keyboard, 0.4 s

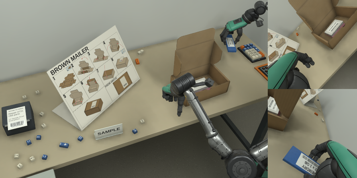R 504 987 1351, -1 100 0, -100 -1 4, 37, tips 15 20 124, 24 72 126, 6 72 125, -10 40 59, -21 39 54. L 166 930 845, 2 99 -10, 15 -11 -98, 71, tips 15 -4 125, 24 -89 125, 7 -90 125, -10 -40 66, -22 -39 60. Base. Camera 1089, 0 70 71, 100 0 0

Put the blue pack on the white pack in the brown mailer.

R> r16 x15 ring -1 2 -3 little 0 1 -1
